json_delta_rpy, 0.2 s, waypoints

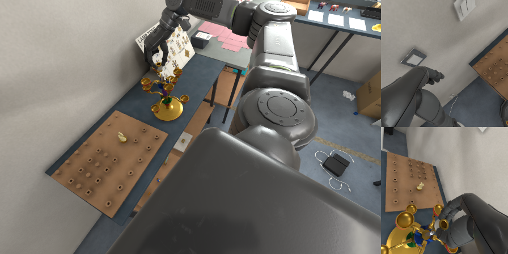R 463 -445 303, 1 1 -100, 52 85 2, 17, tips 15 31 124, 23 62 125, 5 64 125, -10 43 56, -22 42 51. L 445 241 541, -26 0 -97, -97 0 26, 96, tips 15 12 123, 21 -106 124, 4 -106 125, -13 -107 122, -28 -104 102. Base. Head -55 57. Camera 33 -59 699, 31 -44 -84, -82 -58 0

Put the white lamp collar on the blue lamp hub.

{"right": {"position": {"x": 1.8, "y": -9.4, "z": -15.1}, "rotation": {"roll": -0.7, "pitch": 0.3, "yaw": -0.6}, "grip": 0.03, "thumb": {"thumb_x": 0.2, "thumb_y": 18.0, "thumb_z": -6.0}, "index": {"index_x": -1.5, "index_y": -9.8, "index_z": -3.1}, "middle": {"middle_x": 0.7, "middle_y": -8.7, "middle_z": -3.2}, "ring": {"ring_x": -0.8, "ring_y": 0.8, "ring_z": 0.0}, "little": {"little_x": 0.3, "little_y": 0.0, "little_z": -0.1}}, "left": {"position": {"x": -0.3, "y": 0.6, "z": 0.0}, "rotation": {"roll": 0.2, "pitch": -0.6, "yaw": 0.0}}, "base": {"forward": 0.2, "left": -0.4, "turn_left": 0.0}}
